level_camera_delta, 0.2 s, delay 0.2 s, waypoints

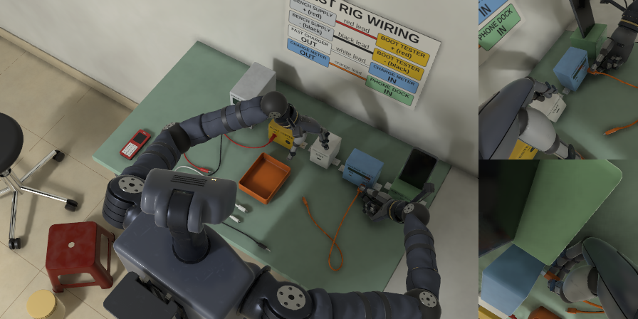R 328 1528 790, -70 15 70, 20 98 -1, 3, tips 16 37 124, 24 56 125, 6 53 125, -10 43 56, -22 42 51. L 157 1411 863, 0 96 -28, -92 -11 -38, 96, tips 15 12 123, 21 -106 124, 4 -106 125, -13 -107 122, -28 -104 102. Base. Camera 1569, -3 86 51, 100 3 0

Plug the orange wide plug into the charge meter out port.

R502502503500500500497t500517494i499493498m500495497r500499500l501499501 L501501501500500500500 B500500500
